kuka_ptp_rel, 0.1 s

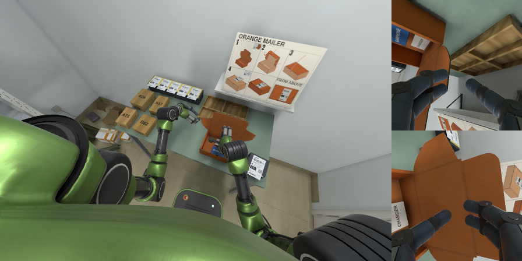R joints -32 -10 133 -3 -96 28, 488 -33 1054, 90 15 -42, 43 -13 89, 17, tips 0 -16 143, 12 18 145, -12 18 145. L joints 7 0 114 23 -59 -145, 577 146 1011, 32 -67 -67, 90 43 0, 24, tips 0 21 145, 12 -20 146, -12 -20 146. Torso joints 690. Base. Camera 97 19 1680, 49 14 -86, 27 -96 0

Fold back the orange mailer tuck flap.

R: PTP_REL {A1 0.18, A2 1.15, A3 1.03, A4 -2.17, A5 -2.12, A6 -8.42}
R: GRIP(28.0)
L: GRIP(24.4)
